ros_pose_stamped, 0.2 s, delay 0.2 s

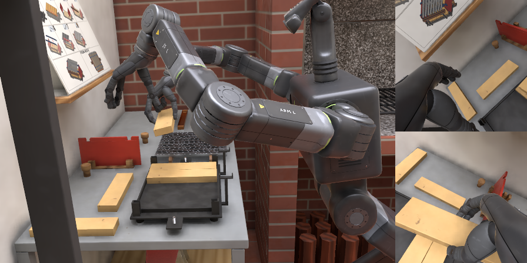R 517 -119 1027, -22 32 -92, 98 6 -21, 50, tips 15 13 124, 24 78 125, 7 78 126, -10 43 56, -22 42 51. L 557 94 1136, -5 -3 -100, -97 23 4, 96, tips 15 12 123, 21 -106 124, 4 -106 125, -13 -107 122, -28 -104 102. Base. Camera 336 1046 1364, 6 -95 -31, -100 -5 -5
right_pose: {position: {x: 0.5174, y: -0.1194, z: 1.0273}, orientation: {x: -0.683, y: -0.703, z: -0.041, w: 0.193}}
right_gripper: {position: 0.0498}
right_thumb: {thumb_x: 0.0152, thumb_y: 0.0129, thumb_z: 0.1243}
right_index: {index_x: 0.0236, index_y: 0.0776, index_z: 0.1252}
right_middle: {middle_x: 0.0066, middle_y: 0.0778, middle_z: 0.1256}
right_ring: {ring_x: -0.0099, ring_y: 0.0433, ring_z: 0.0559}
right_little: {little_x: -0.0219, little_y: 0.0419, little_z: 0.0506}
left_pose: {position: {x: 0.5567, y: 0.0940, z: 1.1356}, orientation: {x: 0.620, y: -0.784, z: -0.004, w: 0.029}}
left_gripper: {position: 0.0960}
left_thumb: {thumb_x: 0.0151, thumb_y: 0.0120, thumb_z: 0.1231}
left_index: {index_x: 0.0211, index_y: -0.1056, index_z: 0.1242}
left_middle: {middle_x: 0.0040, middle_y: -0.1062, middle_z: 0.1253}
left_ring: {ring_x: -0.0125, ring_y: -0.1069, ring_z: 0.1215}
left_little: {little_x: -0.0281, little_y: -0.1044, little_z: 0.1022}
base: {forward: 0.0000, left: 0.0000, turn_left: 0.000}

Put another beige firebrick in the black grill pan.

right_pose: {position: {x: 0.4987, y: -0.0663, z: 0.9867}, orientation: {x: -0.457, y: -0.864, z: 0.032, w: 0.209}}
right_gripper: {position: 0.0351}
right_thumb: {thumb_x: 0.0181, thumb_y: 0.0480, thumb_z: 0.1152}
right_index: {index_x: 0.0219, index_y: 0.0589, index_z: 0.1212}
right_middle: {middle_x: 0.0054, middle_y: 0.0590, middle_z: 0.1201}
right_ring: {ring_x: -0.0100, ring_y: 0.0431, ring_z: 0.0558}
right_little: {little_x: -0.0214, little_y: 0.0415, little_z: 0.0508}
left_pose: {position: {x: 0.5563, y: 0.0941, z: 1.1362}, orientation: {x: 0.620, y: -0.784, z: -0.004, w: 0.029}}
